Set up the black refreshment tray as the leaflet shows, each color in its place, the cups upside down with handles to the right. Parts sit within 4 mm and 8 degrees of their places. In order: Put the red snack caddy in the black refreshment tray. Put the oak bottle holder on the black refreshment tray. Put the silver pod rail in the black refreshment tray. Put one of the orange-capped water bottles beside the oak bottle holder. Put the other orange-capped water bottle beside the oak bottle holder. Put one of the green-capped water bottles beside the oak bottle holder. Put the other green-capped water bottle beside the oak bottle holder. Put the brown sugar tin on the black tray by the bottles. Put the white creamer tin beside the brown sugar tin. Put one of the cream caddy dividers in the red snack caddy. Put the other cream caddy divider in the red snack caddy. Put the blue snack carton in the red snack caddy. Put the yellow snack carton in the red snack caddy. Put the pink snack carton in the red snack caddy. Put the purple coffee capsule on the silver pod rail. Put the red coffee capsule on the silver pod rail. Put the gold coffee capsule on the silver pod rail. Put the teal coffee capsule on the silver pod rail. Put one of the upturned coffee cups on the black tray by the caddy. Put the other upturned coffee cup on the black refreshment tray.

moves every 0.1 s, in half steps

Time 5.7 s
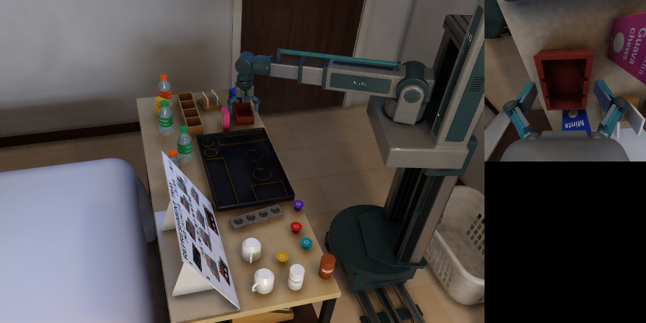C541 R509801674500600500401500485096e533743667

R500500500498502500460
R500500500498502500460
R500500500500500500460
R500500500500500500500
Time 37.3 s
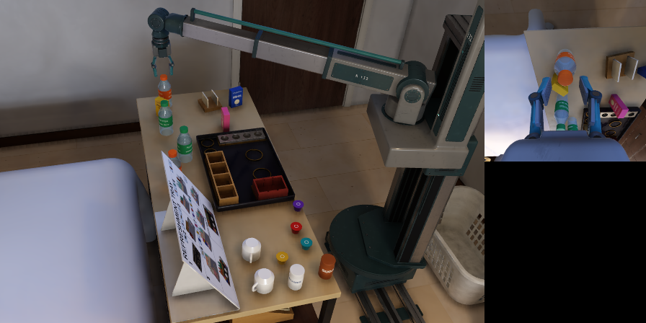C541 R426768692500600500597500524050e450713686

R500540500
R500530500
hold
R500506500
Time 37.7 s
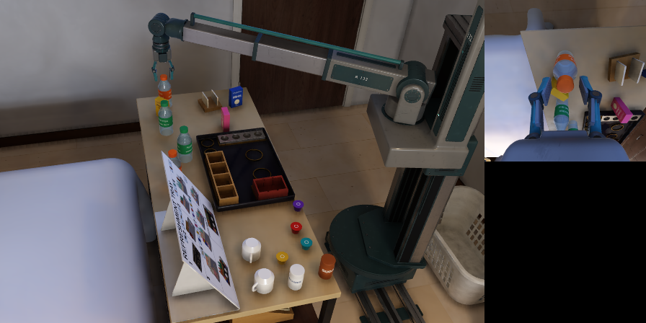C541 R426772692500600499597500524050e450718686

hold
R500500500500500500471
R500500500
hold
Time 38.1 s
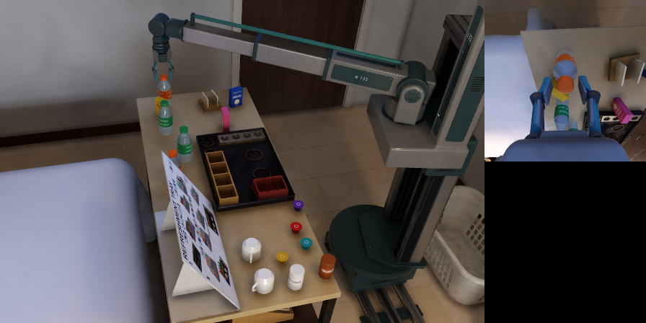C541 R426772692500600499597500524042e450718686

hold
hold
hold
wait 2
R500482500502500500504
